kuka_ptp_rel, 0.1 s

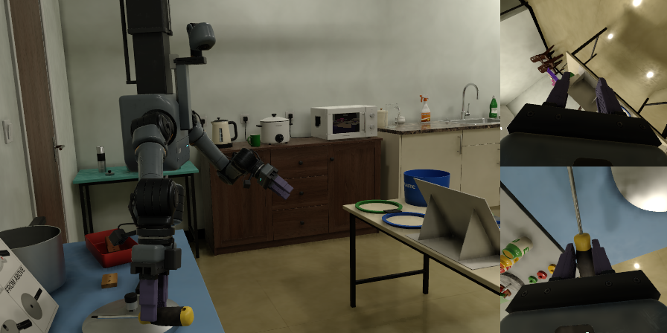R joints 15 51 58 60 20 -100 -79, 207 -904 120, -4 -25 -97, 16 95 -26, 31. L joints 31 28 -61 127 -4 -80 106, 471 -5 121, 76 -26 -60, -21 77 -60, 48. Torso joints 350. Base. Camera 443 -1648 513, -6 98 -17, 100 6 -4

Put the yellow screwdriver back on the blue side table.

R: PTP_REL {A1 0.03, A2 0.07, A3 0.03, A4 0.06, A5 -0.32, A6 -0.11, A7 0.27}
R: GRIP(0.0)
L: PTP_REL {A1 -0.18, A2 -0.19, A3 0.67, A4 0.00, A5 -1.74, A6 -0.05, A7 1.15}
SET_torso({t1 -9.3})
